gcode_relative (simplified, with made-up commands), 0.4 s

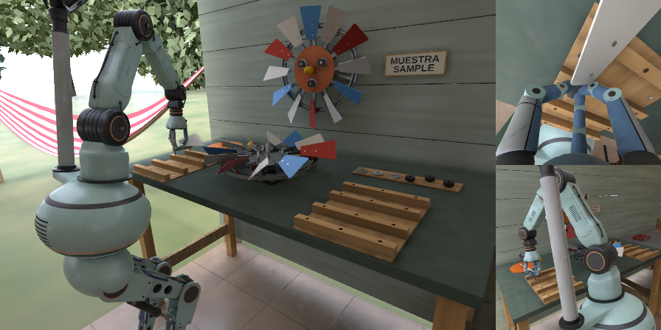R 341 176 56, -13 0 -99, 1 -100 0, 4, tips 0 -17 145, 6 5 144, -4 5 145. Base. Camera -437 -1000 390, 69 65 -31, 67 -74 -6

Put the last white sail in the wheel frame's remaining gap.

G91 G1 X0.0 Y-0.3 Z52.4 A0.0 B0.0 C0.0 S33.8
M100 (middle) 0.5 0.0 -1.5
